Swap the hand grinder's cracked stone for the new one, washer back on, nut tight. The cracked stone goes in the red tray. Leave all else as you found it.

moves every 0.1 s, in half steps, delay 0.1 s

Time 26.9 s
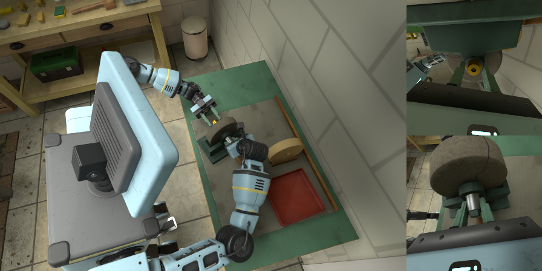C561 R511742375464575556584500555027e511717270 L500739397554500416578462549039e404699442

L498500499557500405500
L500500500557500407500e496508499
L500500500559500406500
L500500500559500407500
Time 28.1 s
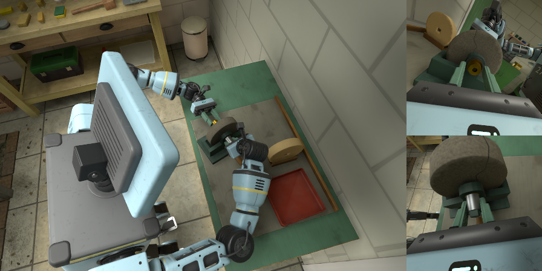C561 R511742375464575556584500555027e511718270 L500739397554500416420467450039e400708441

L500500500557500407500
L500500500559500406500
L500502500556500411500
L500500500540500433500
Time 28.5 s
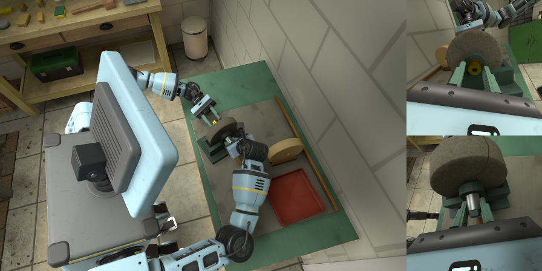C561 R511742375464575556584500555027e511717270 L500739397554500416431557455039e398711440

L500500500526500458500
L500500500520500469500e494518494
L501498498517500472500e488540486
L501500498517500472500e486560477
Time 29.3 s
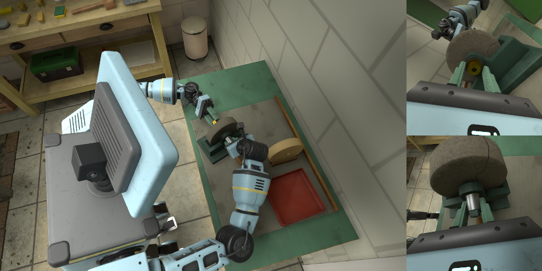C561 R511742375464575556584500555027e511717270 L500739396554500416477596485039e395726433

L502498501500500500500
hold
L500500500499500502483
L500500500492500512500e497506497
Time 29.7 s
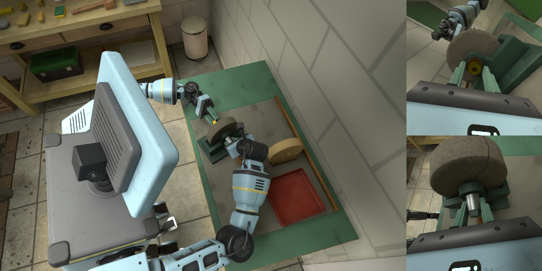C561 R511742375464575556584500555027e511717270 L500739397554500416478596486039e395727433

L500500500483500528500
L500500500465500556500
L500500500449500580500
L500500500444500589495
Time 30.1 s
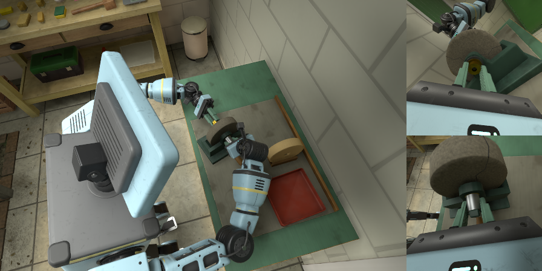C561 R511742375463575556584500555027e511718270 L500739397554500416456585472027e395726434

L500498500443500593500
L500498500444500591500
L500498500443500593500
L500498500443500593500
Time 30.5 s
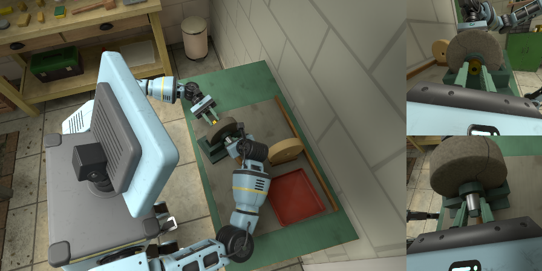C561 R511742375463575556584500554027e511718270 L500739397554500416420531449027e395721436

L502498501444500591500
L502498501443500593500
L502498501444500591500e508476509
L502498501444500591500
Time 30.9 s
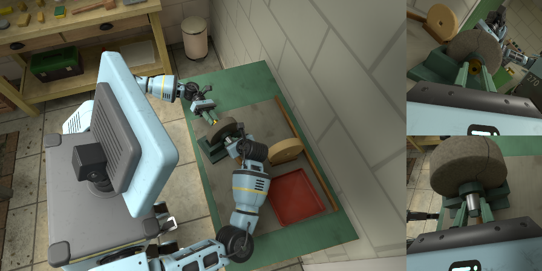C561 R511742375464574556584500554027e511718270 L499739397554500416426452453026e396717438

L502498501443500593500
L504500501444500591500
L504500501443500593500
L504500501443500593500
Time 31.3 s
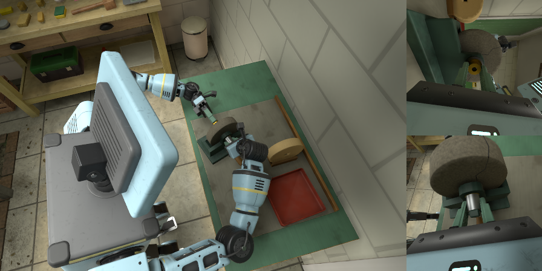C561 R511742375464575556584500554027e511718270 L499739397554500416487401492026e397713439

L504500501444500591500
L504502501441500593500e511482506
L504502501441500593500
L504502501443500593500
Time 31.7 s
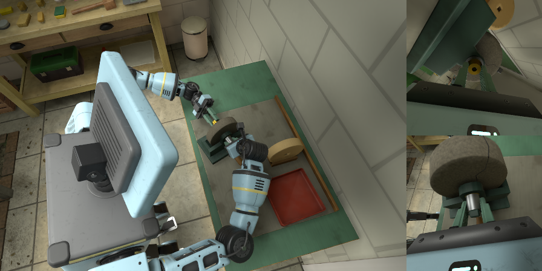C561 R511742375464575556584500554027e511718270 L499739397554500416552422534027e399710440

L504502501443500593500
L502502501444500591500
L503502499443500593500
L503502499442500591500
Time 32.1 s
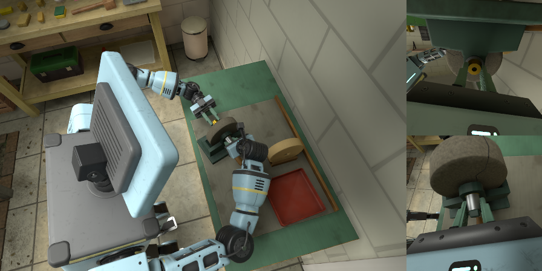C561 R511742375464575556584500554027e511718270 L499739397554500416583482553026e400707441

L503502499441500593500
L503502499444502591500e512484502
L501502498444502591500
L501502498441502593500
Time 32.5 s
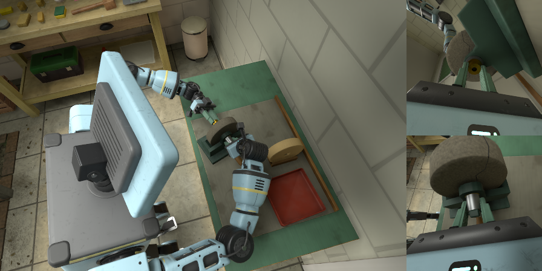C561 R511742375464575556584500554027e511717270 L500739397554500416562567540026e401704441

L501502498446500584500
L501500498468502549500
L501500498489502515500
hold
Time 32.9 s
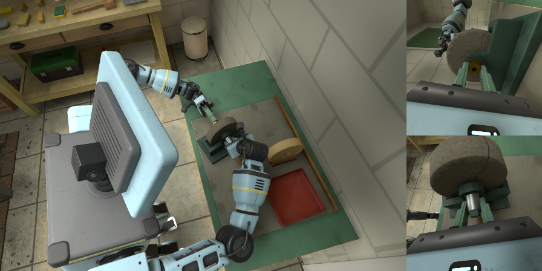C561 R511742375464575556584500554027e511717270 L500739397554500416514599509026e402702442

hold
L501500498523500459512
L501500498548500421500
L498502499559500407500
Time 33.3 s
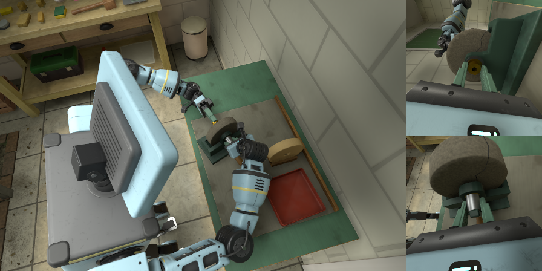C561 R511742375464575556584500555027e511717270 L500739397554500416525596516036e402703442

L500500500559500406500e496508499
L500500500557500405500
L500500500557500405500
L498500499559500407500
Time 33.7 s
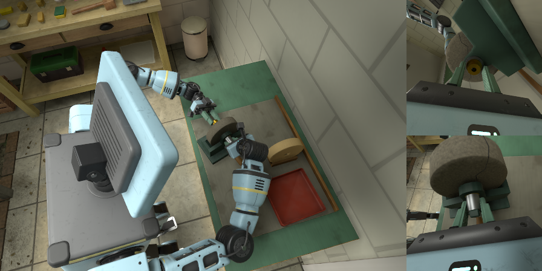C561 R511742375464575556584500555027e511717270 L500739397554500416576543549038e401705441

L500500500559500406500
L499500502559500406500
L500500500557500407500e496508499
L500500500557500407500
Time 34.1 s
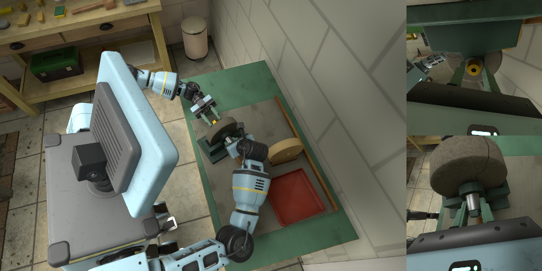C561 R511742375464575556584500555027e511717270 L500739397554500416578461549038e399709440

L500500500557498407500
L500500500557498405500
L500500500559500406500
L500500500559500407500
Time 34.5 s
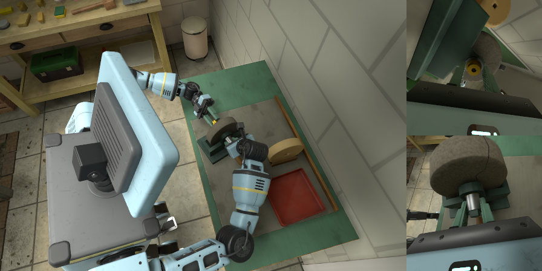C561 R511742375464575556584500555027e511718270 L500739397554500416528406518038e398711440

L500500500559500406500e495510496
L498500499557500407500
L500500500557500405500
L500502500557500407500
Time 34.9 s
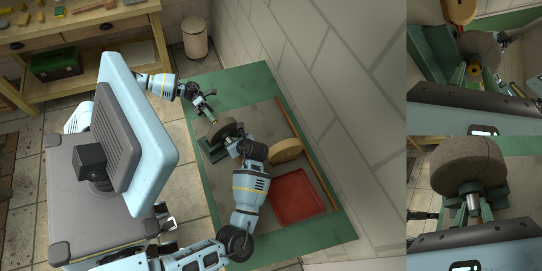C561 R511742375464575556584500555027e511717270 L500739397554500416459412474038e397714439

L500500500557500405500
L500500500559500406500e494514494
L500500500557498407500
L500498500557500407500
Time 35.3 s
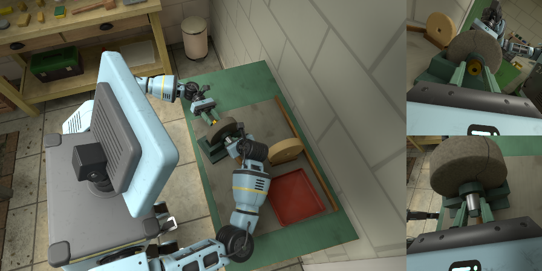C561 R511742375464575556584500555027e511717270 L499739397554500416418477448038e396719437

L500500500559500407500
L499500502557500407500e497520491
L500502500557500407500
L500500500559500406500
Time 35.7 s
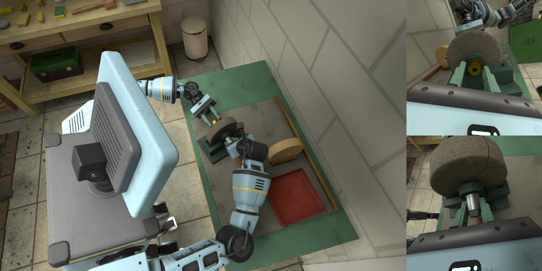C561 R511742375464575556584500555027e511717270 L499739397554500416430556456038e395724435

L501498498556500411500e496548472
L500500500534500446500
hold
L500500500501500498500
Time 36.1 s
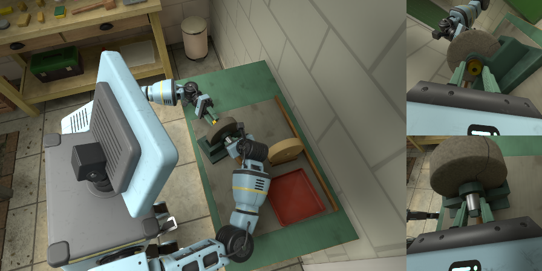C561 R511742375464575556584500555027e511717270 L499739397554500416475596484038e394731431

L500500500
L500500500497500503483
L500498500492500512500e499510496
L500498500483500526500e500512494
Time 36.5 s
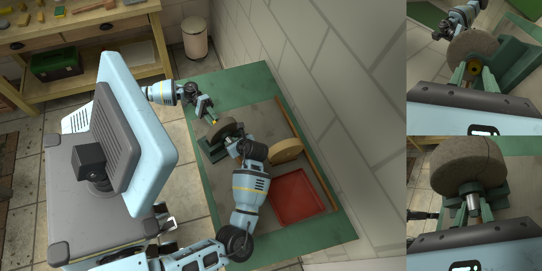C561 R511742375463575556584500555027e511717270 L499739397554500416477596485033e394731430

L500500500467500552500
L500500500452500579500
L500498500444500589500
L500498500444500591500
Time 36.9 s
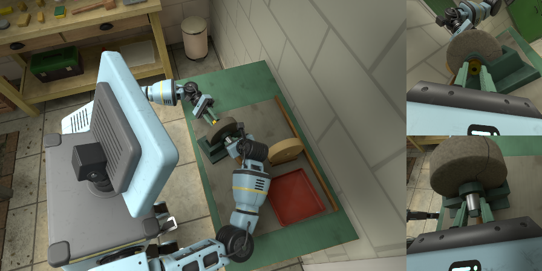C561 R511742375463575556584500555027e511717270 L499739397554500416444575464027e394730431

L500498500444500591500
L500498500444500591500
L500498500441500593500e505470516
L502498501441500593500
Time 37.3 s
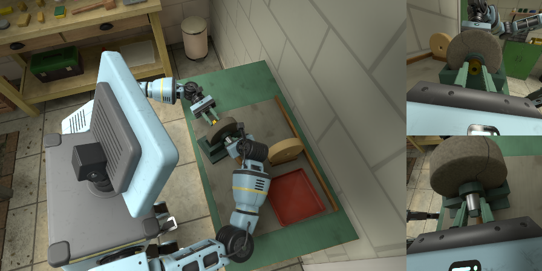C561 R511742375463575556584500554027e511717270 L499739397554500416416503446027e394725434

L502498501444500591500
L502498501444500591500
L502498501444500591500
L502500501444500591500
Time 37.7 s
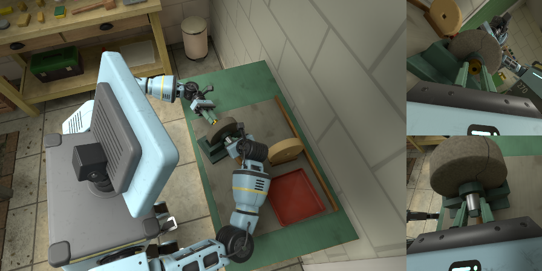C561 R511742375464575556584500554027e511718270 L499739397554500416441429462027e395719437

L502500501442500591500
L502500501444500591500e508478507
L502500501444500591500
L502500501442500591500
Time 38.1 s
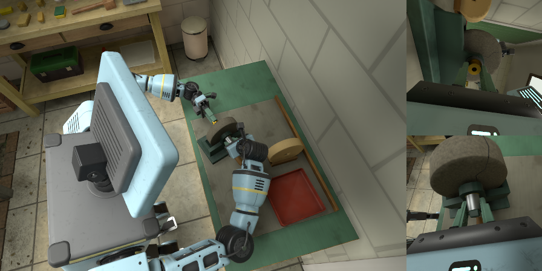C561 R511742375464575556584500554027e511718270 L499739397554500416503400502027e397715439

L502500501442500591500
L502500501441500593500
L502502501441500593500
L502502501442500591500
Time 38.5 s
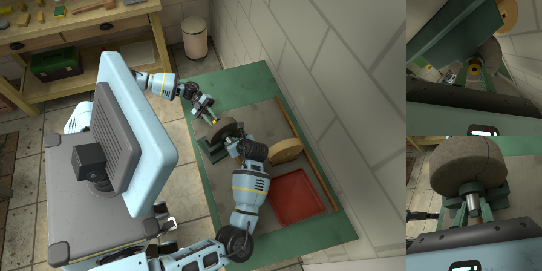C561 R511742375464575556584500554027e511717270 L499739397554500416558427537027e398711440

L502502501444500591500
L502502501441500593500e509484505
L502502501441500593500
L502502501444500591500
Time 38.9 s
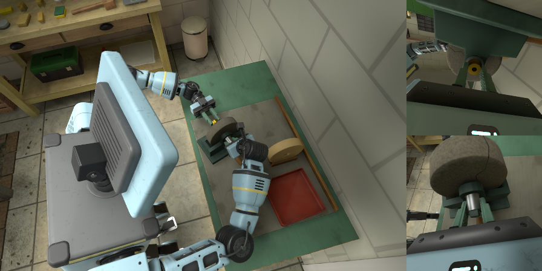C561 R511742375464575556584500554027e511717270 L499739397554500416584511554027e399708441

L501502498444500591500
L501502498441500593500
L501502498441502593500
L501500498448502584500
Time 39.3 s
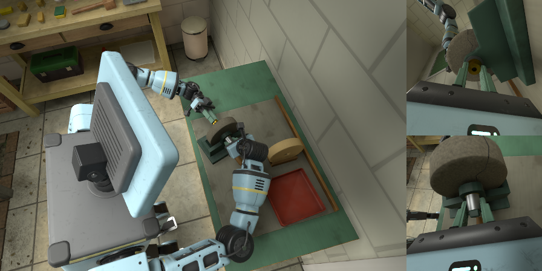C561 R511742375464575556584500554027e511717270 L499739397554500416557573537027e400706441

L501500498467502552500
L501500498488502519500
hold
hold
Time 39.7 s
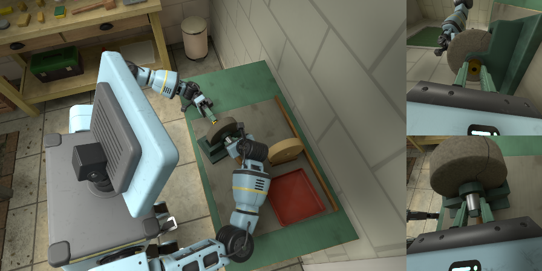C561 R511742375464575556584500554027e511717270 L499739397554500416513599509027e401705441

L501500498523500459512e500498500
L501500498548500421500
L501500498559500407500
L500502500559500407500
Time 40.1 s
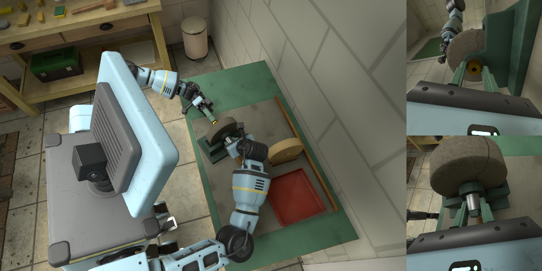C561 R511742375464575556584500555027e511717270 L499739397554500416541588526039e401705441

L499500502557500405500
L499500502557500405500
L500500500559500406500
L500500500559500406500
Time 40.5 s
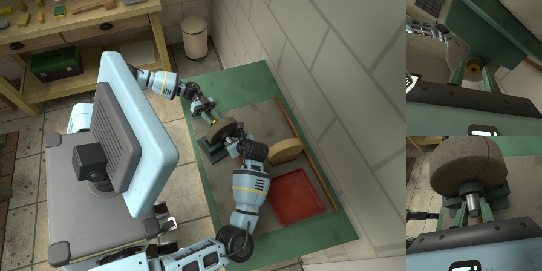C561 R511742375464575556584500555027e511717270 L499739397554499416582523552039e399708441

L500500500559500407500
L500500500559500407500e497510497
L498500499557500405500
L500500500557500405500
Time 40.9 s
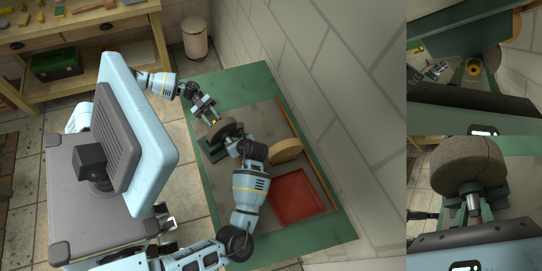C561 R511742375464575556584500555027e511717270 L499739397553500416570443544039e398711440

L500502500557498405500
L500500500557498407500
L500500500559500407500e495510496
L500500500559500407500
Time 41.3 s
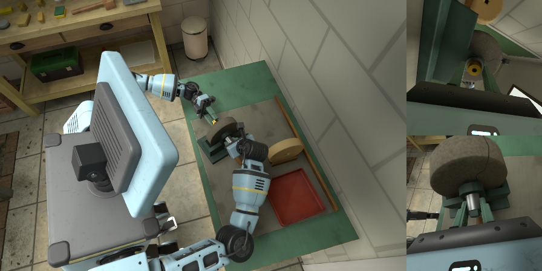C561 R511742375463575556584500555027e511717270 L499739397554500416511401507039e397715438

L500498500557500405500
L499500497557500407500
L500500500559500407500
L500500500559500407500e496518492
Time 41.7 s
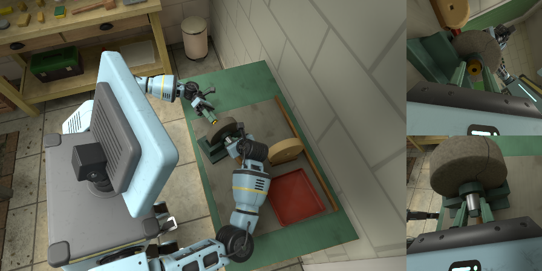C561 R511742375463575556584500555027e511717270 L499739397554500416445424465039e396719437

L500500500557500407500
L500500500557500407500
L500502500557500405500
L500500500559500406500e498524487
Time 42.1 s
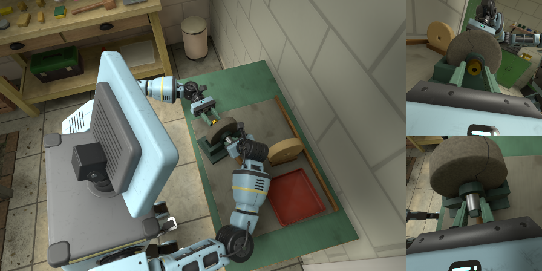C561 R511742375463575556584500555027e511717270 L499739397554500416416486447039e395724435

L500500500557500407500
L500498500557500405500
L500502500557500407500e499530483
L500500500554500414500
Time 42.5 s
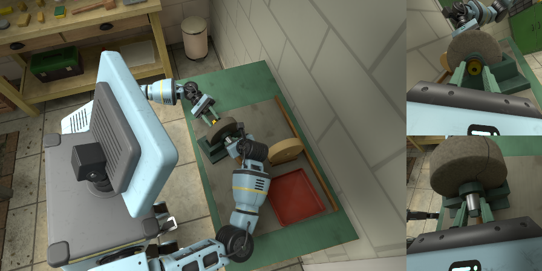C561 R511742375463575556584500555027e511717270 L499739397554500416442573463039e394730431

L500500500534500446500e501526484
hold
hold
hold
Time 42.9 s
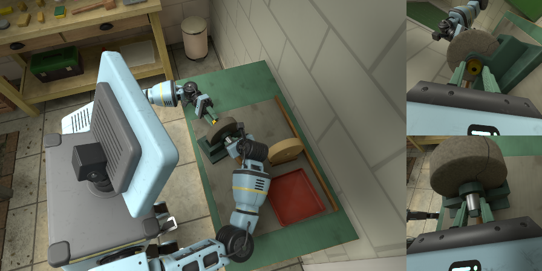C561 R511742375464575556584500555027e511717270 L499739397554500416478597486039e394735428

L500500500492500512483
L500500500483500528500
L500500500468500555500
L500500500452500579500
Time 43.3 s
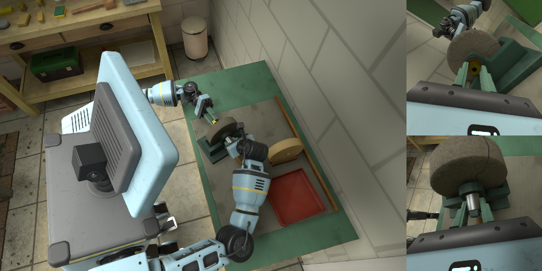C561 R511742375464575556584500555027e511717270 L499739397554499416472594482027e394734429

L500500500444500589500
L500500500444500591500
L500500500443500593500e502464520
L500500500443500593500
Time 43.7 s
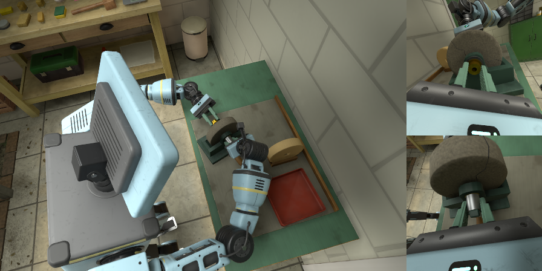C561 R511742375463575556584500555027e511717270 L499739397554499416428552454026e394729432

L502500501444500591500
L502500501444500591500
L502500501444500591500
L502500501444500591500
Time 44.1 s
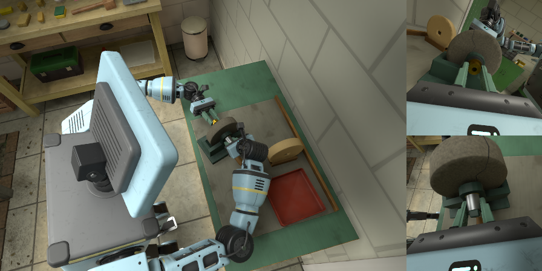C561 R511742375464575556584500554027e511717270 L499739397554500416422463450026e395722436

L502500501444500591500
L502500501443500593500e507476511
L502500501443500593500
L502500501441500593500
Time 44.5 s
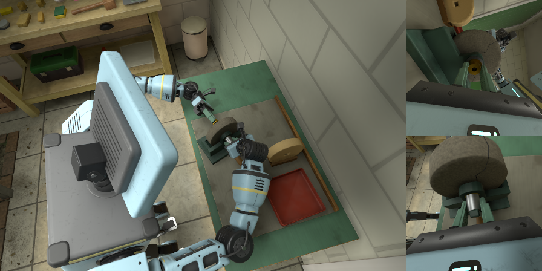C561 R511742375464575556584500554027e511717270 L499739397554500416461411475026e396717438

L502500501442500591500
L502500501442500591500
L502500501442500591500
L502500501442500591500
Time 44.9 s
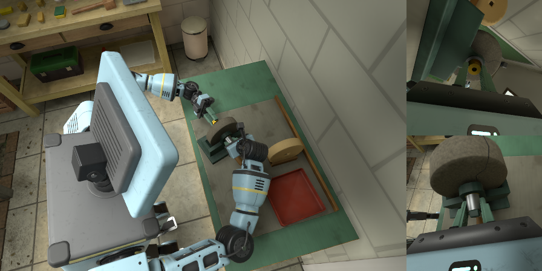C561 R511742375464575556584500554027e511718270 L499739397554500416537410523026e397714439

L502502501442500591500e511482506
L502502501442500591500
L502502501442500591500
L502502501441500593500
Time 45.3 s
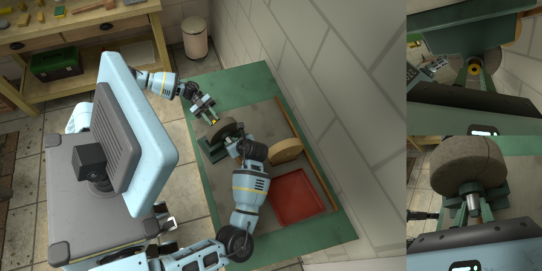C561 R511742375464575556584500554027e511717270 L499739397554500416580470551026e398710440

L502502501443500593500
L502502501443500593500
L502502501444500591500
L502502501444500591500
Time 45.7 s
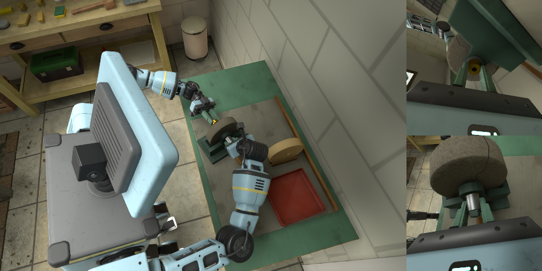C561 R511742375464575556584500554027e511717270 L499739398554500416573549547026e399707441

L502502501443500593500
L500500500446500586500
L500500500467500552500e508488502
L501500498488500519500
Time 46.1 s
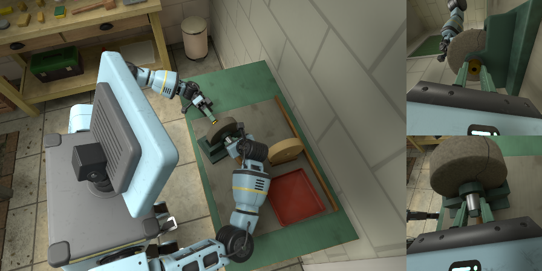C561 R511742375464575556584500554027e511717270 L499739398554500416529594518026e400705441

hold
hold
L500500500525500460512
L500500500548500421500
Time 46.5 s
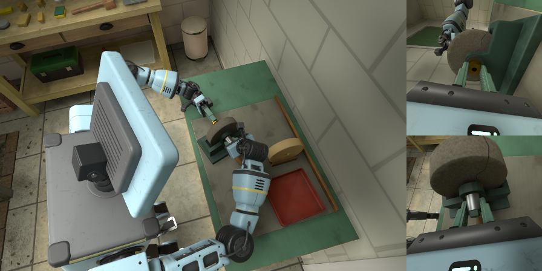C561 R511742375463575556584500555027e511717270 L499739398554500416513599508026e401704442

L500500500557500407500
L501500498559500406500
L500500500559500406500
L500500500559500407500
